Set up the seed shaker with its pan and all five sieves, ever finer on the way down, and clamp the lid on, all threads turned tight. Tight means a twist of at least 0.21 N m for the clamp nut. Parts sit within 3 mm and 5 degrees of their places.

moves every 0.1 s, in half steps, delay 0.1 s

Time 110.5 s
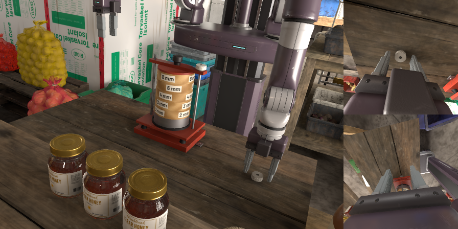C526 R445555511500600500551500586050e487443527 L571623405500600501414500552056e578499424

L502508502498500500460
L500502500500500500460
L500500502500500500460
L500498502500500500490
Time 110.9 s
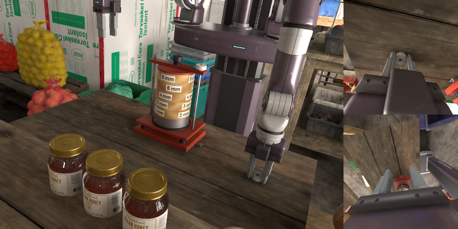C526 R445555511500600500551500586050e487443527 L571624405500600501415500552030e578500424

L502498502500500500490
L502498500500500500490
hold
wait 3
L496472502498494502500
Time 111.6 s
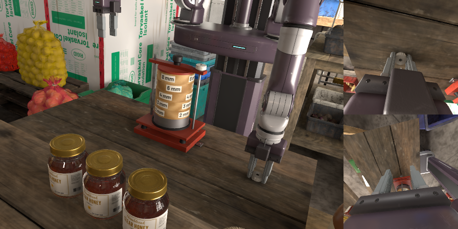C526 R445555511500600500551500586050e487443527 L571624406500600501415500552030e578500424

L490444505498484502500
L473422516500470500500
L451412523502458500500
L436410530502452500500
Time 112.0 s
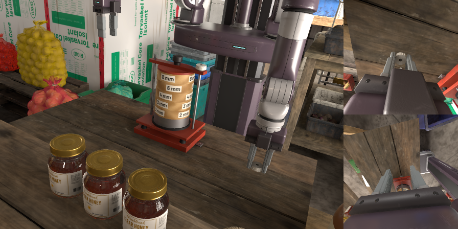C526 R445555511500600500551500586050e487443527 L568614407499600499409500541030e576490427

L430414535502450500500
L426414537500448500500
L426418539502450500500
L427420543502450502500
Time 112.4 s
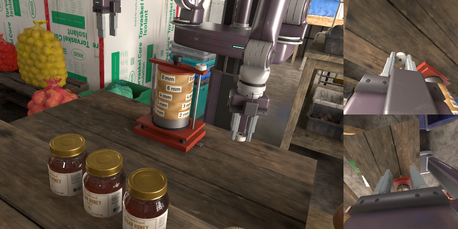C526 R445555511500600500551500586050e487443527 L551592415500600499400500499030e567470442

L429422545502450502500
L427420547502450502500
L429422551502450500500
L429424555502450500500
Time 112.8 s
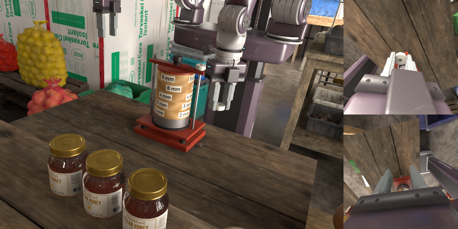C526 R445555511500600500551500586050e487443527 L535575425500600499408499462030e563459455

L429426557502450502500
L430430561500450502500
L430432565500448500500
L431438573502448500500
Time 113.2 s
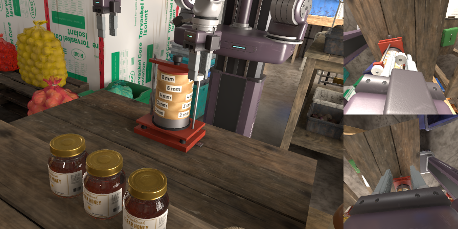C526 R445555511500600500551500586050e487443527 L519559438500600499429499430030e561453466

L433450580502450502500
L436464588502450502500
L442480594502450502500
L452498593500454502500
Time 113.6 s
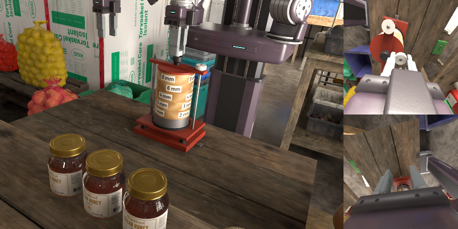C526 R445555511500600500551500586050e487443527 L506550453500600499456499410030e558451473

L463512585500460502500
L476520564502476502500
L487520543502488500500
L495512522
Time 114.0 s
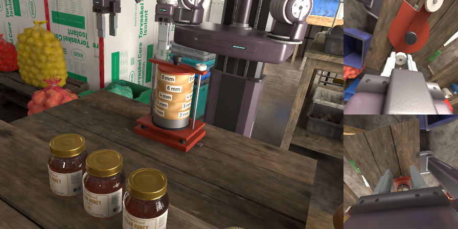C526 R445555511500600500551500586050e487443527 L497553472500600499483499401030e551454481

hold
hold
hold
hold
hold
